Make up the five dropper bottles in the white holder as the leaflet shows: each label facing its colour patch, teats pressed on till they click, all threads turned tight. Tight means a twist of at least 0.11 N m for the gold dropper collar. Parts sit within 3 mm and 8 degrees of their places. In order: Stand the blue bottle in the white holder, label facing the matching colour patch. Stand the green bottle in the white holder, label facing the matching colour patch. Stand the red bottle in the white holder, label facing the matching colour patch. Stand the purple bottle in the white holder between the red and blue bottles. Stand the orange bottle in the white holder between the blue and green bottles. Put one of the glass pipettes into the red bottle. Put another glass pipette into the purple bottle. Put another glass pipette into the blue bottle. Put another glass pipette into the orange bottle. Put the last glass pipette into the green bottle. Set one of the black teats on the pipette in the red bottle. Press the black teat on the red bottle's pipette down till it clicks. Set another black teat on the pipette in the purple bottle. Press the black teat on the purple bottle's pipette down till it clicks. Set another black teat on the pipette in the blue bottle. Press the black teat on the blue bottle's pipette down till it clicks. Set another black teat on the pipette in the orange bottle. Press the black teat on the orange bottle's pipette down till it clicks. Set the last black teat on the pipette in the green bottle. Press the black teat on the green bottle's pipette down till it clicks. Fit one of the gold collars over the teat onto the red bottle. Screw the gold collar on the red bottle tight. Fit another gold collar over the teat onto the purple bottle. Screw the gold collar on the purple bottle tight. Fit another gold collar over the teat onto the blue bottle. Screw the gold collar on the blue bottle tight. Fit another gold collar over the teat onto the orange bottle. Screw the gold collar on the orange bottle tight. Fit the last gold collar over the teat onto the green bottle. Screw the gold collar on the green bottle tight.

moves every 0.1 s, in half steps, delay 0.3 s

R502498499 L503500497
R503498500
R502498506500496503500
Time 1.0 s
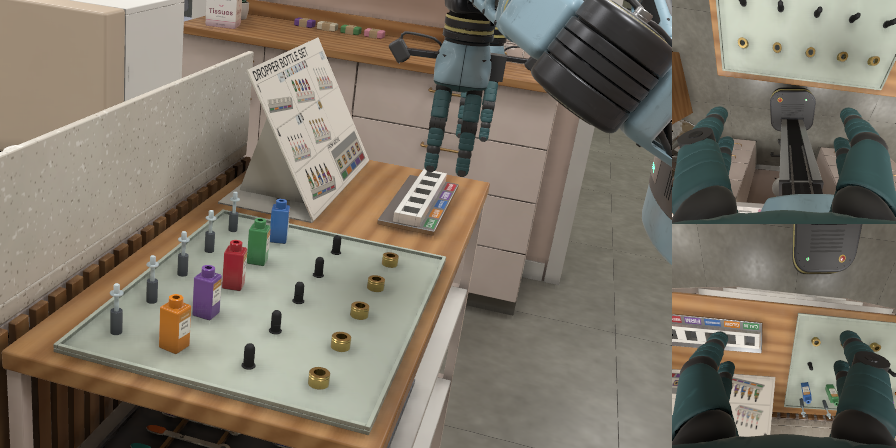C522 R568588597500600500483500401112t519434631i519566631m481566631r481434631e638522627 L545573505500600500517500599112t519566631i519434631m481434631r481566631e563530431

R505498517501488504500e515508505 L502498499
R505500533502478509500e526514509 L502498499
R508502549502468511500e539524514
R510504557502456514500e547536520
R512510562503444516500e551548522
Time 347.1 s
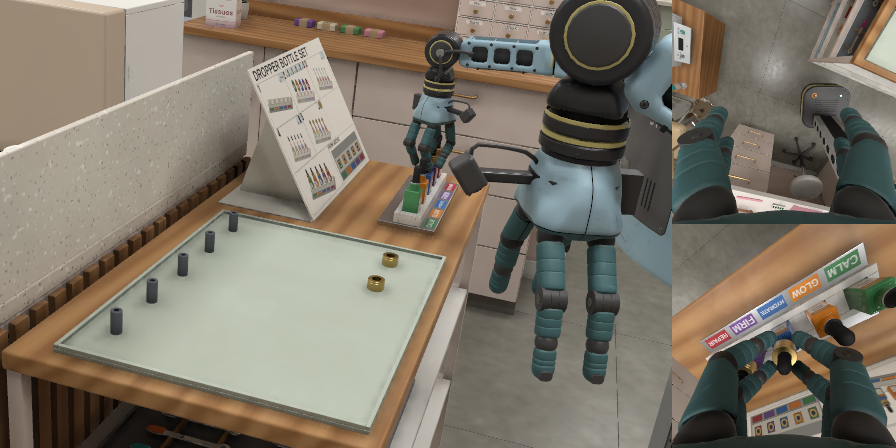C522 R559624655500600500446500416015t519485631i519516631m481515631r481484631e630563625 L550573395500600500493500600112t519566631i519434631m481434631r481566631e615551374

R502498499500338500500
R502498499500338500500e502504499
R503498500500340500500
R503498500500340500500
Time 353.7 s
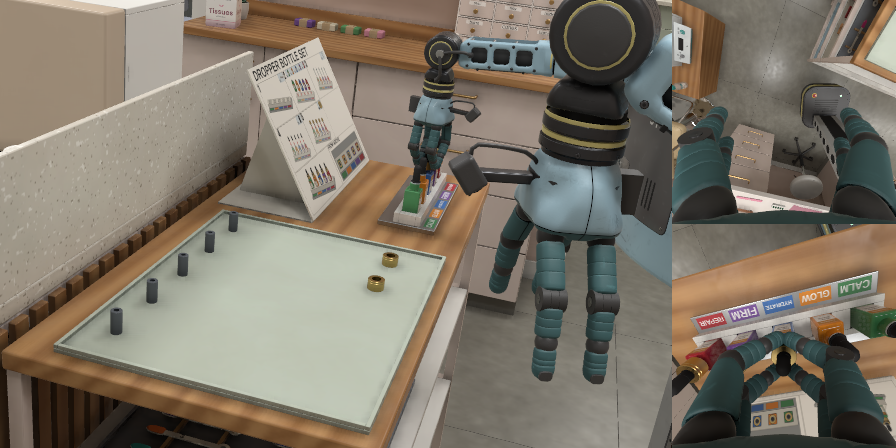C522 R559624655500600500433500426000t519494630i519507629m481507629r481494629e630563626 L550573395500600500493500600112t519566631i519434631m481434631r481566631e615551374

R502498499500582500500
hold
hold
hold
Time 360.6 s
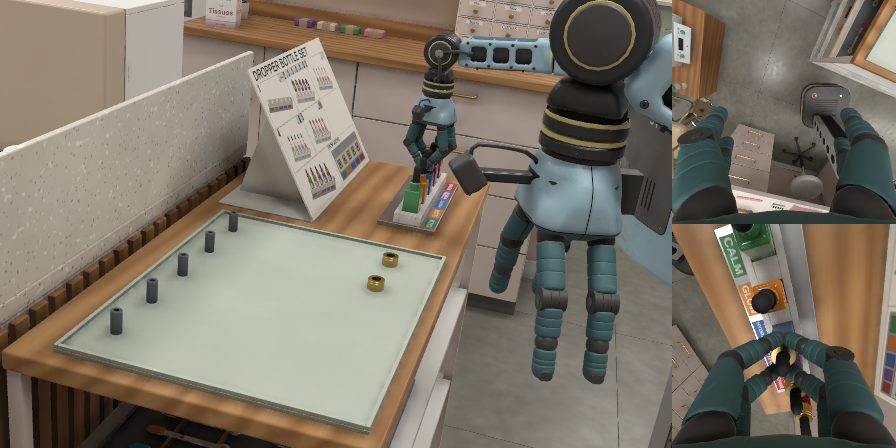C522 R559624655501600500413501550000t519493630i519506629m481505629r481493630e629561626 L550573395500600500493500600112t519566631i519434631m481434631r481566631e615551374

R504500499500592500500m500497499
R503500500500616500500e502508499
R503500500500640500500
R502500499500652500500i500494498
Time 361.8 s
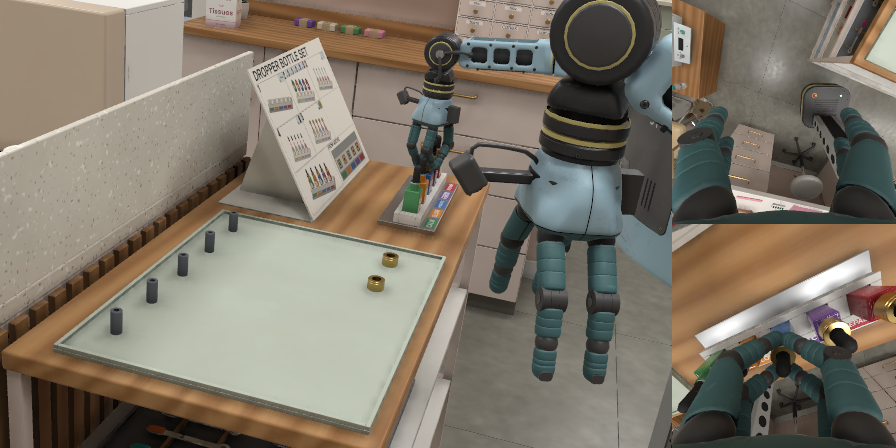C522 R559625655500600500580500560000t519492631i519505629m481507630r481494629e629562626 L550573395500600500493500600112t519566631i519434631m481434631r481566631e615551374

R503498500500660500500i500490495r500511494e502508499
R504498499500660500500i500488494r500513493
R504498499500662500500i500494497r500514492
R502498499502662499500i500497499r500507497e500500500
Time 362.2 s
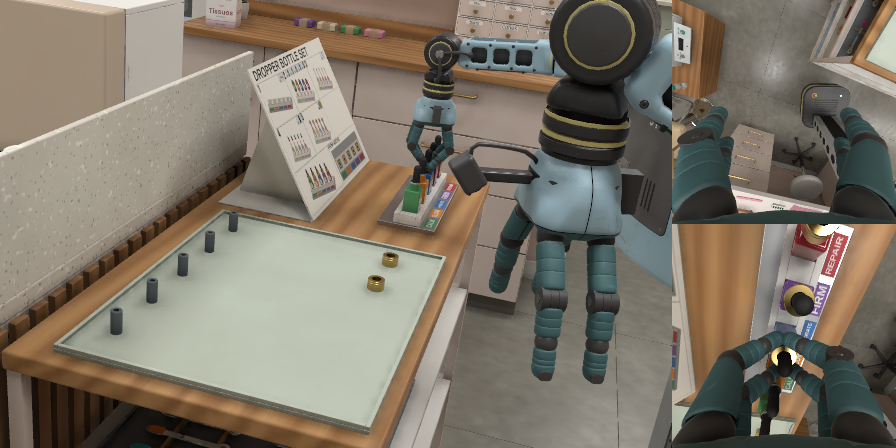C522 R559625655500600500597500475000t519493630i519506629m481507630r481495629e629562626 L550573395500600500493500600112t519566631i519434631m481434631r481566631e615551374

R502498499500662500500i500498499r500502499
R502498499500662500500i500498499r500501500e496506501
R502500499500662500500r500501500
R503500500500662500500i500496499r500501500e502506499
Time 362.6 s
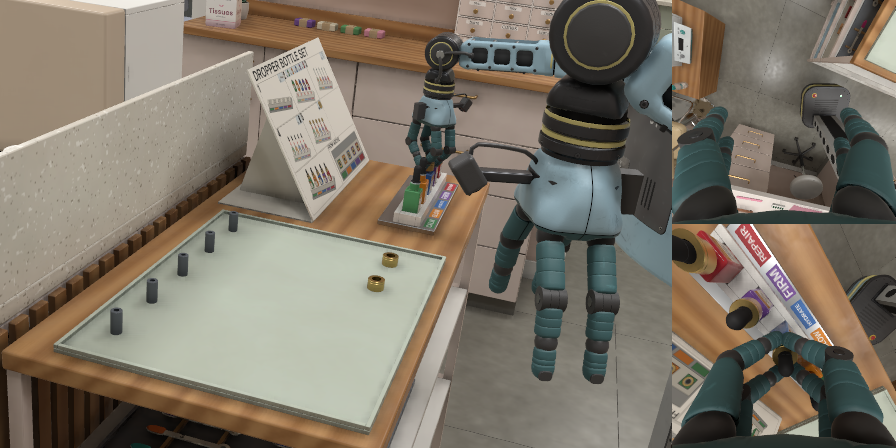C522 R559625655500600500540500409000t519493631i519505629m481509630r481497628e630562626 L550573395500600500493500600112t519566631i519434631m481434631r481566631e615552374

R503498500500660500500i500493497r500502499
R503498500500660500500i500495498r500504498
R502498499500662500500i500496499r500506497e500500500
R502498499500662500500i500497499r500507496
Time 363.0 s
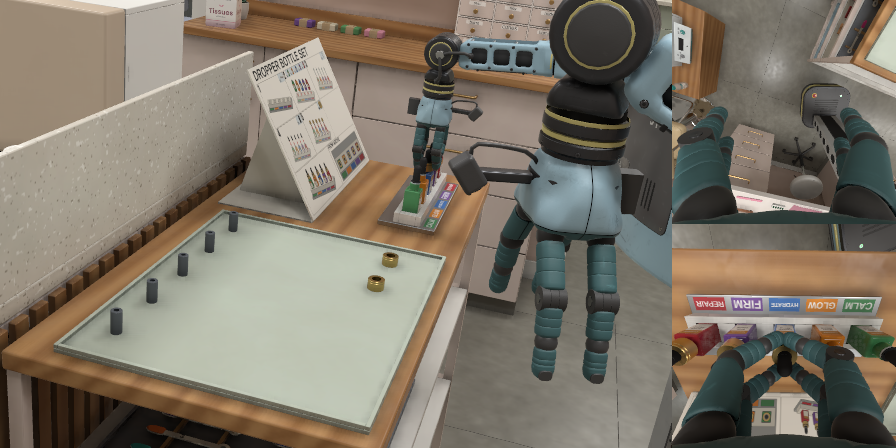C522 R559625655500600500453500411000t519493630i519506629m481508630r481495629e630563626 L550573395500600500493500600112t519566631i519434631m481434631r481566631e615551374

R502498499500634500500r500504498e502508499
R502498499500586500500r500502499
hold
hold
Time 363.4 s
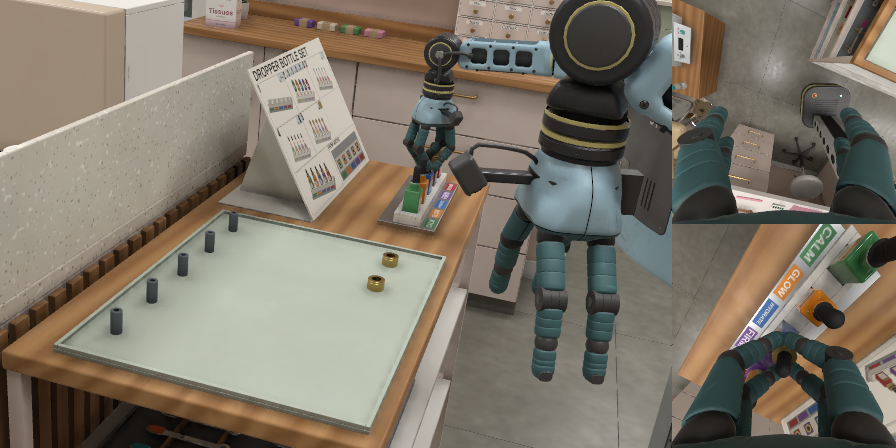C522 R559625655500600500402500481000t519493631i519506629m481508630r481496628e629563626 L550573395500600500493500600112t519566631i519434631m481434631r481566631e615551374

hold
R503498500500502500500
hold
hold
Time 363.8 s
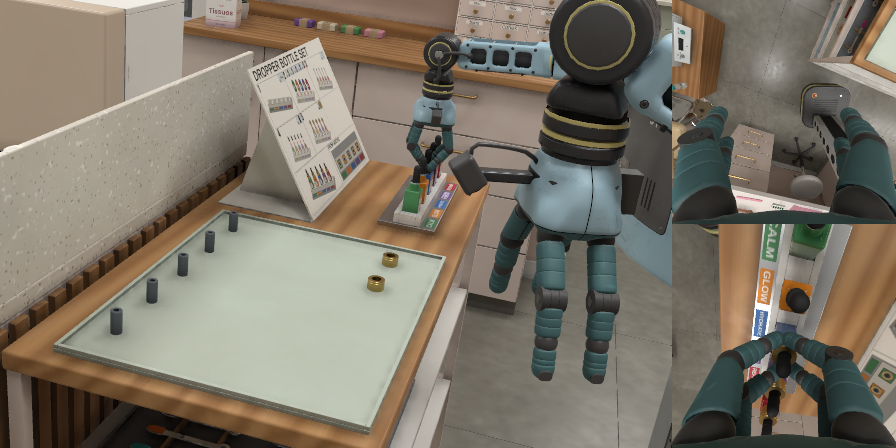C522 R559625655500600500400500507000t519493631i519506629m481508630r481495629e629564626 L550573395500600500493500600112t519566631i519434631m481434631r481566631e615551374

Rm500507501r500490503
hold
Rm500507501r500487503
Rm500505501r500486502
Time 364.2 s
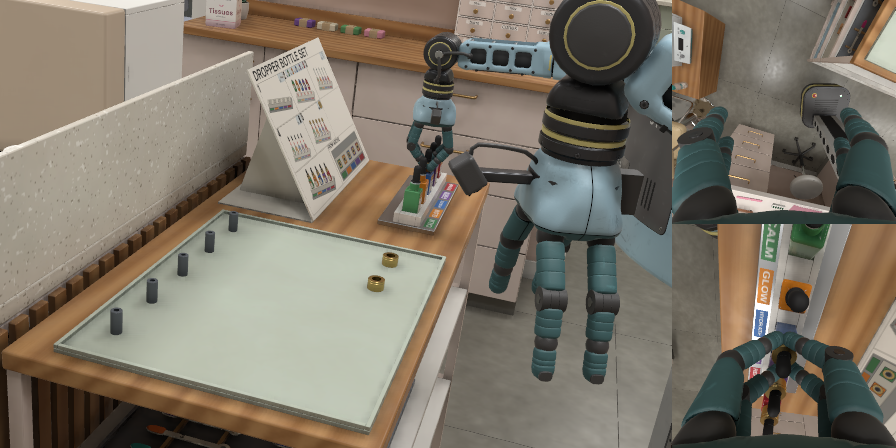C522 R559625655501600500400501508000t519493631i519506629m481508630r481494629e629564626 L550573395500600500493500600112t519566631i519434631m481434631r481566631e615551374

Rm500502500r500492501
Rr500499500
Rr500504499
Rr500505499
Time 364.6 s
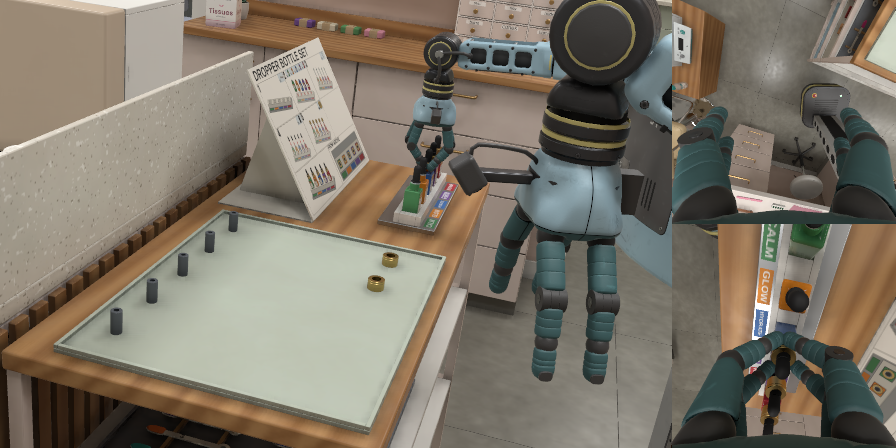C522 R559625655501600500400501508000t519493630i519506629m481515631r481481632e629564626 L550573395500600500493500600112t519566631i519434631m481434631r481566631e615551374

hold
hold
R503492497501456502500
R503484495500412500500r500501500
